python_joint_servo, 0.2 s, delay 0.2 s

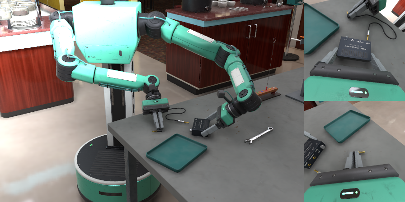R joints 72 -18 -104 76 -161 75 94, 560 310 817, 78 25 -57, 31 -95 0, 7. L joints 46 65 -50 67 122 -93 76, 553 500 821, -11 -74 -66, -99 14 1, 100. Torso joints 576. Camera 1692 390 1468, -90 -9 -43, -10 100 -1
right.servo_j([1.263, -0.320, -1.815, 1.325, -2.817, 1.310, 1.647])
right.gripper.move(0.007)
left.servo_j([0.798, 1.142, -0.872, 1.165, 2.127, -1.631, 1.333])
left.gripper.move(0.100)
torso.move(0.576)

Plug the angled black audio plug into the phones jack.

right.servo_j([1.269, -0.318, -1.808, 1.333, -2.811, 1.315, 1.642])
right.gripper.move(0.000)
left.servo_j([0.798, 1.142, -0.872, 1.166, 2.126, -1.629, 1.329])
left.gripper.move(0.075)
